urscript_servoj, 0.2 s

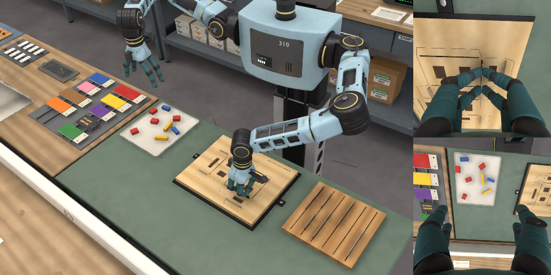R joints 3 114 10 114 -63 91 115, 379 -378 295, 0 0 -100, 0 100 0, 112, tips 19 -66 131, 19 66 131, -19 66 131, -19 -66 131. L joints 92 27 -111 92 -87 66 60, 474 73 51, -1 -8 -100, 100 -6 0, 0, tips 18 6 129, 19 -6 130, -19 -6 130, -19 5 131. Torso joints 770. Base. Camera 1202 594 1124, -55 -48 -68, -58 81 -10
servoj([0.0571, 1.9903, 0.1668, 1.9835, -1.0963, 1.5968, 2.0133]) # right
rq_move(0) # right
set_thumb([0.019, -0.066, 0.131]) # right
set_index([0.019, 0.066, 0.131]) # right
set_middle([-0.019, 0.066, 0.131]) # right
set_ring([-0.019, -0.066, 0.131]) # right
servoj([1.6028, 0.4749, -1.9377, 1.6122, -1.5116, 1.1483, 1.0511]) # left
rq_move(255) # left
set_thumb([0.018, 0.006, 0.129]) # left
set_index([0.019, -0.006, 0.130]) # left
set_middle([-0.019, -0.006, 0.130]) # left
set_ring([-0.019, 0.005, 0.131]) # left
set_torso([0.770])
set_base([0.000, 0.000, 0.0000])

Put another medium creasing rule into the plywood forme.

servoj([1.5970, 0.4756, -1.9413, 1.6151, -1.5174, 1.1415, 1.0558]) # left
set_thumb([0.018, -0.013, 0.118]) # left
set_index([0.019, 0.026, 0.107]) # left
set_middle([-0.019, 0.024, 0.108]) # left
set_ring([-0.019, -0.027, 0.107]) # left
